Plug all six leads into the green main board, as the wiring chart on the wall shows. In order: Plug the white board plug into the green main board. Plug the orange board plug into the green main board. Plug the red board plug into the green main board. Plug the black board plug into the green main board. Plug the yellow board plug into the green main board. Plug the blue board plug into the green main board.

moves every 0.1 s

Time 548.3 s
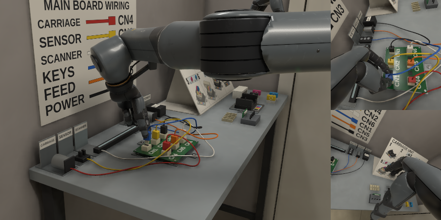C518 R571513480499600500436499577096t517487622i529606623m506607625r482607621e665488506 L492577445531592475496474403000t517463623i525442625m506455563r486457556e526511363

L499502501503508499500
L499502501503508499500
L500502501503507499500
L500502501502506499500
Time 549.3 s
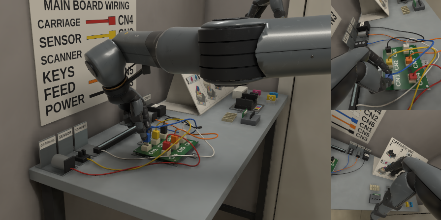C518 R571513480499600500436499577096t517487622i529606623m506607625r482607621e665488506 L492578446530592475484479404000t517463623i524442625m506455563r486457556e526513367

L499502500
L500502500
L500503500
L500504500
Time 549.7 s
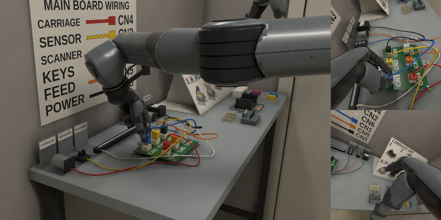C518 R571513480499600500436499577096t517487622i529606623m506607625r482607621e665488506 L492579446530592475484479404000t517464623i524442625m506455563r486457556e526514367

L500504500
hold
L500500500
hold
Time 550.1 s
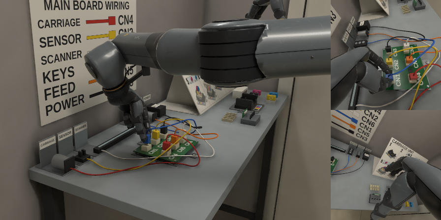C518 R571513480499600500436499577096t517487622i529606623m506607625r482607621e665488506 L492579446530592475484479404000t517464623i524442625m506455563r486457556e526514367

hold
hold
hold
hold
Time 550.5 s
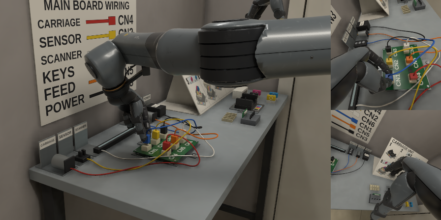C518 R571513480499600500436499577096t517487622i529606623m506607625r482607621e665488506 L492579446530592475484479404000t517464623i524442625m506455563r486457556e526514367

L500500499
hold
L500501499
L500502499
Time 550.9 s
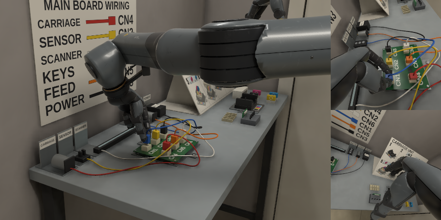C518 R571513480499600500436499577096t517487622i529606623m506607625r482607621e665488506 L492579446530592475484479404000t517464623i524442625m506455563r486457556e526514367

L500503499
L500504500
hold
hold
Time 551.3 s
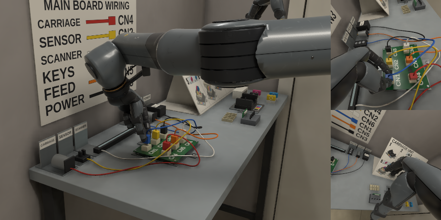C518 R571513480499600500436499577096t517487622i529606623m506607625r482607621e665488506 L492579446530592475484479404000t517464623i524442624m506455563r486457556e526514367

hold
L500505499
L500507499
L500509499
L499511498
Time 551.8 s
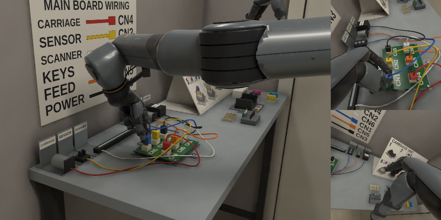C518 R572513480499600501436499577096t517487622i529606623m506607625r482607621e665488506 L492580446530592476484480403000t517464623i524442624m506455563r486457556e526514367

L499512498
L500514498
L499513498
L499514497
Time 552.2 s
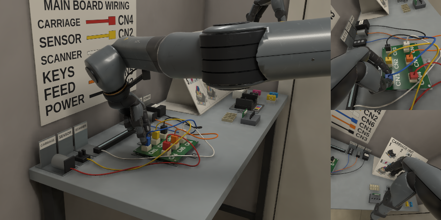C518 R572513480499600501436499577096t517487622i529606623m506607625r482607621e665488506 L492581446530592476484480403000t517464623i524443624m506455563r486457556e526515368

L499516497t504471487i498527486
L499517497
L497502500500500500500
hold
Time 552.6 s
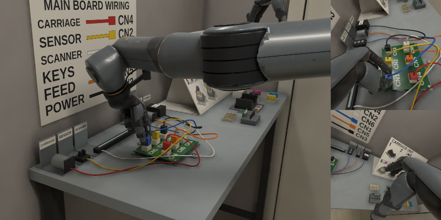C518 R572513480499600500436499577096t517487622i529606623m506607625r482607621e665488506 L492581446530592476484480403000t514465623i524444624m506455563r486457556e526516368

hold
hold
hold
hold
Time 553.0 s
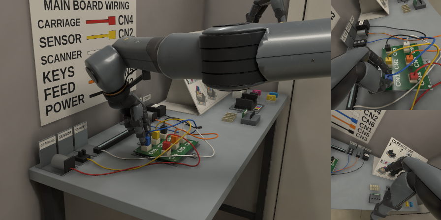C518 R572513480499600500436499577096t517487622i529606623m506607625r482607621e665488506 L492581446530592476484480403000t514465623i524444624m506455563r486457556e526515368

L498501500
L499500500
L499498501
L499497501
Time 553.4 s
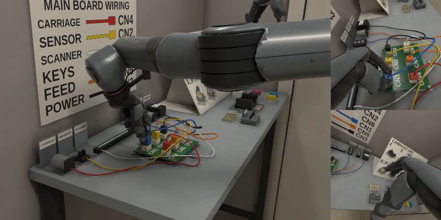C518 R571513480499600500436499577096t517487622i529606623m506607625r482607621e665488506 L492581446530592476484480403000t514465623i524444624m506455563r486457556e526515367

hold
hold
L499499500t504485495i499514494
L499501501t501500500i500501500
Lt500501500i500499500
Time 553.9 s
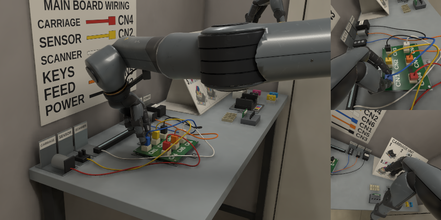C518 R571513480499600500436499577096t517487622i529606623m506607625r482607621e665488506 L492581446530592476484480403000t514466623i524444624m506455563r486457556e526515367

L499501500t500501500i500498500
Lt500501500i500498500
L499500500t500502500i500498500
L500495500t501509500i501490500m500501504r500501504
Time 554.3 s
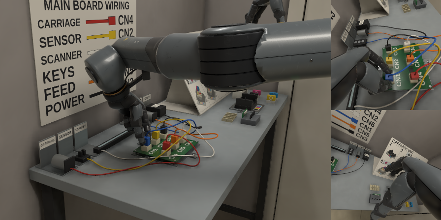C518 R571513480499600500436499577096t517487622i529606624m506607625r482607621e665488506 L492581446530592476484480403003t513468623i525441624m506455563r486457556e526515367

L500488500t502510500i501487500m500502507r500501505
L499477498t503508500i501491500m500502508r500501505
L499467495t502503500m500500506r500501506
L501459488m500499505r500501505
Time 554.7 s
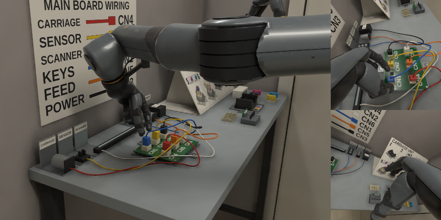C518 R571513480499600500436499577096t517487622i529606623m506607625r482607621e665488506 L491573445529593476484480403017t516477623i526430624m506457571r487459562e526512365

L503456482r500501504e500477479
L504458474500500499500
L505462470m500500501r500500501
L505469469r500500501
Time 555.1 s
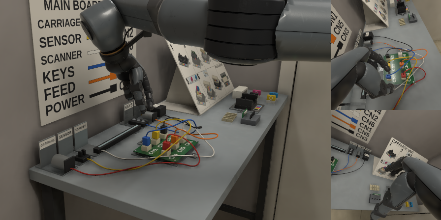C518 R571513480499600500436499577096t517487622i529606623m506607625r482607621e665488506 L493555435529593476484480403017t516477623i526430624m506456574r487460566e527503354

L504475471
L503484479
L501490487
L500496494
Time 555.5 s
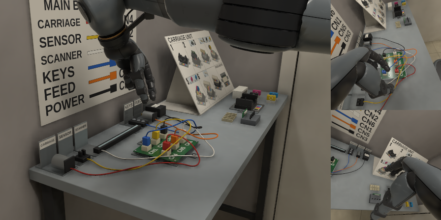C518 R571513480499600500436499577096t517487622i529606623m506607625r482607621e665488506 L494547426530593476484480403017t516477623i526430624m506456575r487460567e529498346

hold
L500500500
hold
hold
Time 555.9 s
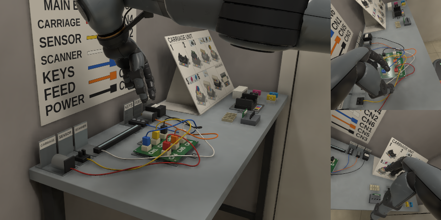C518 R571513480499600500436499577096t517487622i529606623m506607625r482607621e665488506 L494547425530592476484480403017t516477623i526430624m506456575r487460567e529498345

hold
hold
L500500501
hold
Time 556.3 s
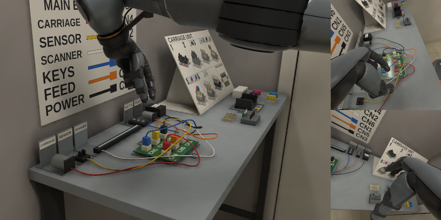C518 R571513480499600500436499577096t517487622i529606623m506607625r482607621e665488506 L494547425530592476484480403017t516477623i526430624m506456575r487460567e529498346

hold
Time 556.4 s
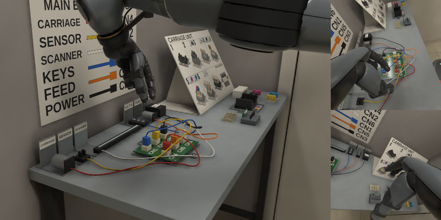C518 R571513480499600500436499577096t517487622i529606623m506607625r482607621e665488506 L494547426530592476484480403017t516477623i526430624m506456575r487460567e529498346

hold
hold
hold
hold
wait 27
done
